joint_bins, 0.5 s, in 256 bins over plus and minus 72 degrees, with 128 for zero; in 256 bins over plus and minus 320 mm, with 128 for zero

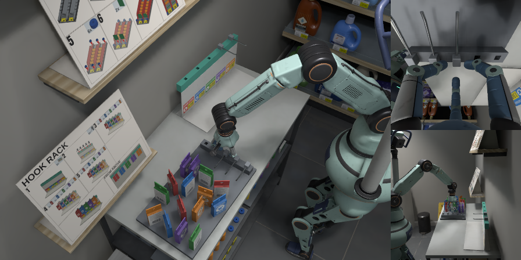R joints -34 40 91 -15 54 79, 444 263 931, -2 -20 -98, 82 -56 10, 38, tips 0 -27 146, 24 13 146, -23 13 146. Torso joints 307. Base. Camera 107 1094 2184, 31 -53 -79, -86 -50 0

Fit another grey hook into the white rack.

128 132 128 127 124 129 49 128 130 128 125 126 127 131 126 127 128 128 128 128
